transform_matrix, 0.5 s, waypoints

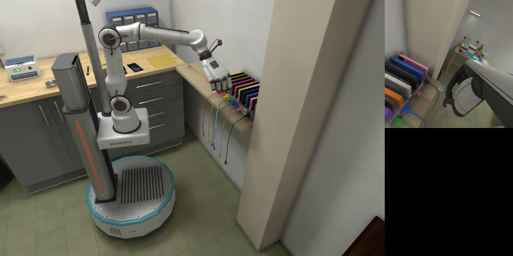R 602 -162 1061, 23 3 -97, 31 -95 5, 0, tips 24 57 154, 26 76 156, 9 64 89, -14 60 79, -31 59 72. Base. Camera 241 -1273 1728, 13 78 -61, 98 -18 -1
matrix: 0.923 0.307 0.233 0.602 0.309 -0.951 0.025 -0.162 0.229 0.049 -0.972 1.061; gripper: 0.000; thumb: 0.024 0.057 0.154; index: 0.026 0.076 0.156; middle: 0.009 0.064 0.089; ring: -0.014 0.060 0.079; little: -0.031 0.059 0.072
base: 0.000 0.000 0.000

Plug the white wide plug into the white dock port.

matrix: 0.930 0.265 0.255 0.634 0.270 -0.963 0.015 -0.193 0.250 0.055 -0.967 0.982; thumb: 0.026 0.065 0.151; index: 0.028 0.068 0.152; ring: -0.014 0.060 0.080
